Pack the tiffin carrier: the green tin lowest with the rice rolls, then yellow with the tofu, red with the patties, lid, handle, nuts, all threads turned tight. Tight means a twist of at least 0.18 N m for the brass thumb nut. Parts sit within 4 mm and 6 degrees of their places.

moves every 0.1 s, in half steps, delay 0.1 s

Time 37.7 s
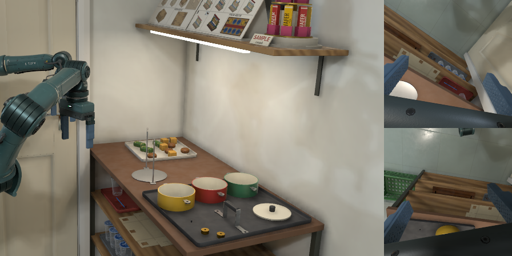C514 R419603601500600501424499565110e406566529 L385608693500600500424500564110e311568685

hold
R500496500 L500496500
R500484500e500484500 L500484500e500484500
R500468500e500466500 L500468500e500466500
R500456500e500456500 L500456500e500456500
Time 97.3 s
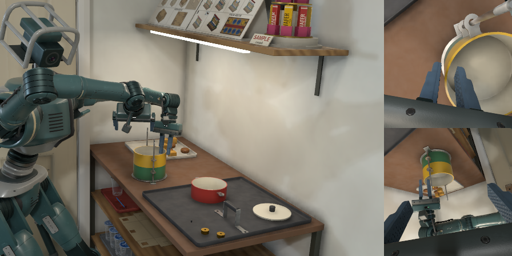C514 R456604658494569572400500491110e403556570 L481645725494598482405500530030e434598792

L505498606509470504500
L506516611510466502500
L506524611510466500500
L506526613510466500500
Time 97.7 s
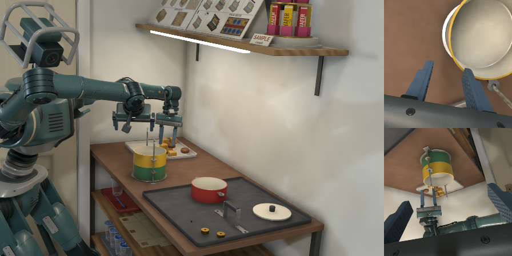C514 R456604659494569572400500491110e403556570 L482645748496599487400497507043e423597800

L504526612512466501500
L506524613510466500500
L506524613510466500500
L506524611510466500500
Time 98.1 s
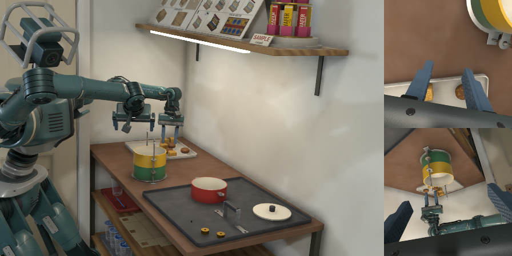C514 R456604659494569572400500491110e403556570 L483651772498600493402496481043e414597804

L505528606511468498500
L505532598509470498500
L502540568504480499500
L502544533502490499500
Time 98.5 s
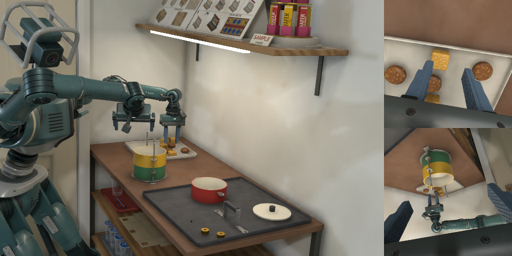C514 R456604659494569572400500491110e403556570 L484657794499600499409499459043e411597805

L502530511
hold
hold
hold
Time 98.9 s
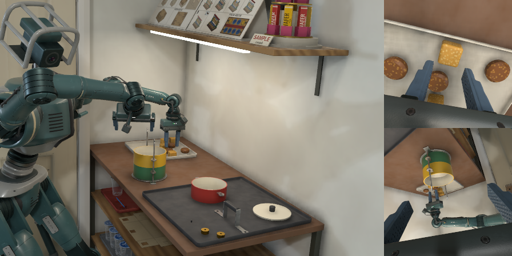C514 R456604659494569572400500491110e403556570 L484662796499600500410499457043e411597805

hold
hold
L500500498
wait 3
L503502488500504500500
L507502481500508500500
L506500485
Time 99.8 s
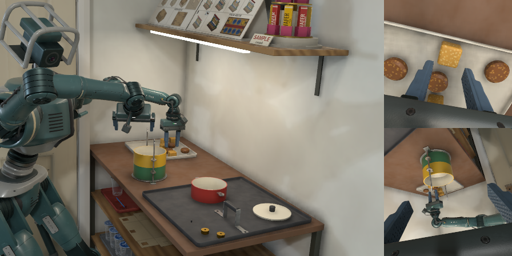C514 R456604659494569572400500491110e403556570 L485662795500600500409499459043e412598805

hold
hold
hold
L500524500
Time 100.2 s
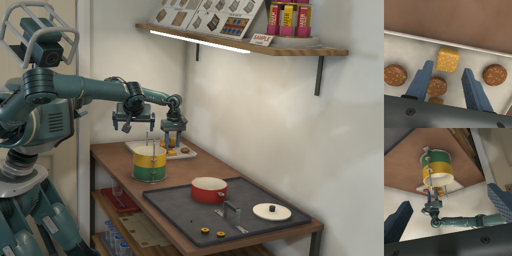C514 R456604659494569572400500491110e403556570 L485662793500600500408499460043e412598805

L500546502
L500552502
L502544500
L500526500
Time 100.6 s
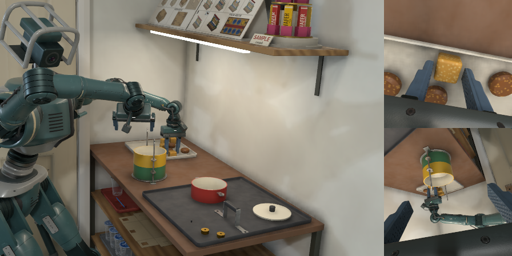C514 R456604659494569572400500491110e403556570 L486672794499600500408499460043e414599804

L500510500
hold
L500500500500500500497
L500500500500500500496
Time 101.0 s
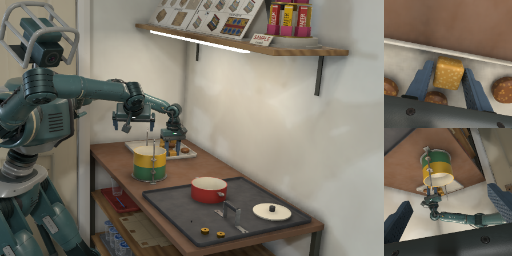C514 R456604659494569572400500491110e403556570 L486673794500600500408499460040e414600804

hold
L500498500500500500497
hold
L500500500500500500497
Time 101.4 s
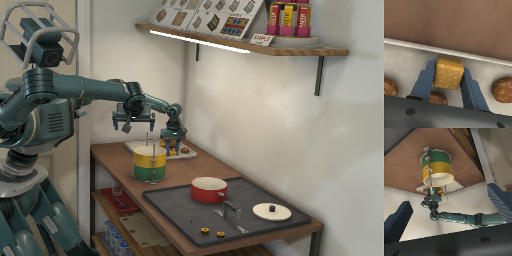C514 R456604659494569572400500491110e403556570 L486673794499600500408499460036e414600804

hold
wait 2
L500500500500500500497
L500500500500500500496
hold
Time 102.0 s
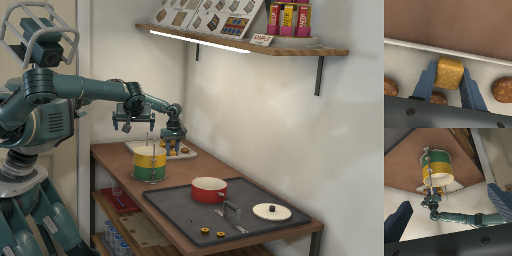C514 R456604659494569572400500491110e403556570 L486673794500600500408500460032e414600804

hold
L500468500
L499436498
L497410487
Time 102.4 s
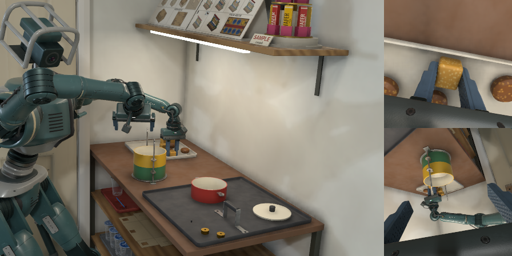C514 R456604659494569572400500491110e403556570 L486669794500600500408499460030e412598805

L495404470
L489414444500498500500
L482434422500496500500
L480456405500496500500
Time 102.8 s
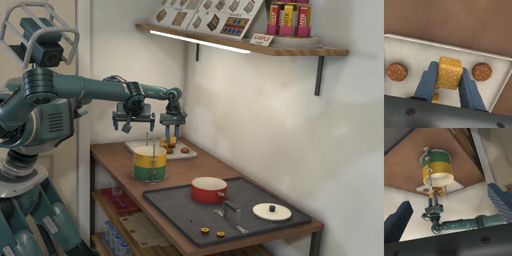C514 R456604659494569572400500491110e403556570 L484650785500600500409500459030e411596805

L478472396500496502500
Re500500500 L479480394500494502500e530496489
L477480391e537494484
L477480393500496500500e542498481
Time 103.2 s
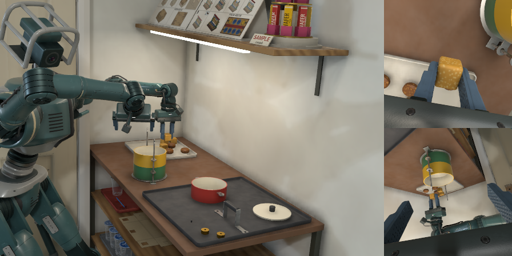C514 R456604659494569572400500491110e403555570 L479644763500600500410500456030e417596803

L477482393500494500500e549500475
L479480394500494502500e557500469
L479480394500496502500e563498462
L478484396500496500500e564496456
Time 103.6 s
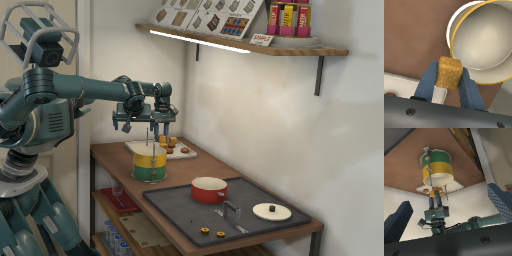C514 R456604659494569572400500491110e403556570 L474640740500600500412500453030e429596796

L479490402500496500500
L486512433
L492532465498498500500
L495528486
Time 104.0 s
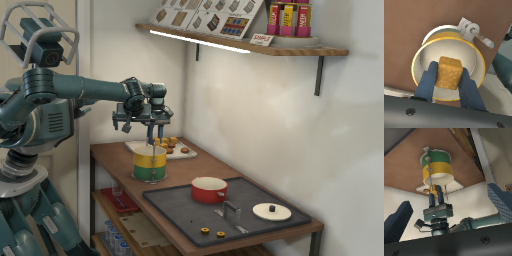C514 R456604658494569572400500491110e403556570 L470640722500600501413500451030e438596789

hold
L500502500
hold
hold
hold
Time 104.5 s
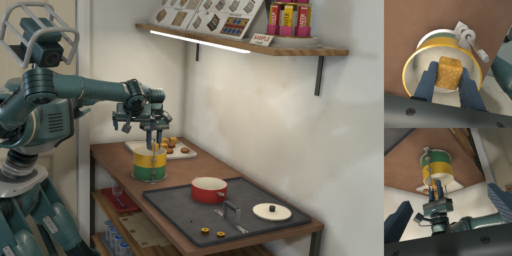C514 R456604659494569572400500491110e403556570 L470643721500600500413500451030e438597789

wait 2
L501500502
hold
L500500500
hold
L500512498
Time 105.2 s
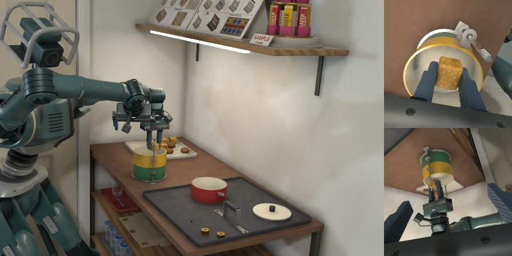C514 R456604659494569572400500491110e403556570 L470643721500600500413500450030e438597789

L500536498
L500554498
L500560500
L500552500
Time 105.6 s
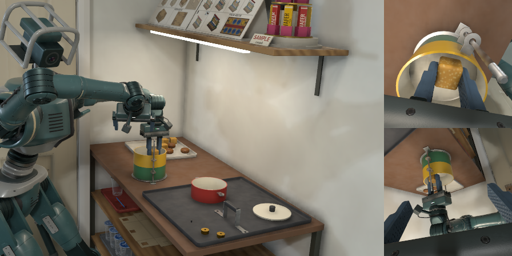C514 R456604659494569572400500491110e403556570 L470653721500600500413500451030e437600789

L500540500
L500526500500500500508
L500512500
hold
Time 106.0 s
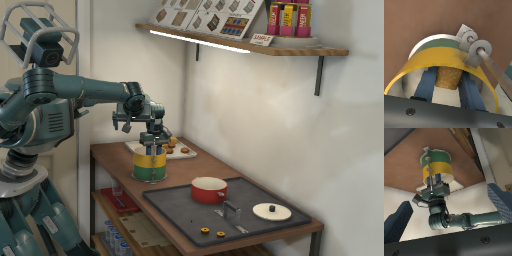C514 R456604659494569572400500491110e403556570 L470659721500600500413500451038e437603789

hold
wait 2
L500470500
L502438500500500500505
L505414505500498500500
